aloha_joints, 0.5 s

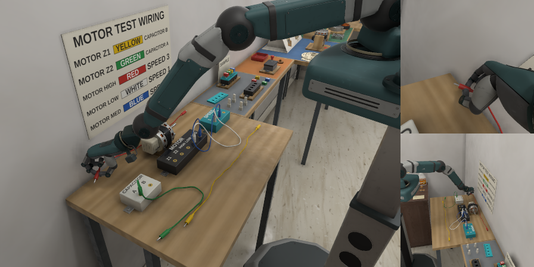R joints -45 92 52 -16 10, 570 539 890, 12 26 -96, 77 58 26, 1, tips 18 35 106, 19 56 107, 6 45 63. Torso joints 891. Camera -113 794 1492, 57 -60 -56, -72 -69 0
[-0.785, 1.610, 0.904, -0.285, 0.166, 0.01, 0.018, 0.035, 0.106, 0.019, 0.056, 0.107, 0.006, 0.045, 0.063, 0.891]

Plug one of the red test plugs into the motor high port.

[-0.800, 1.598, 0.949, -0.473, -0.399, 0.00, 0.019, 0.041, 0.103, 0.020, 0.051, 0.105, 0.006, 0.045, 0.063, 0.891]
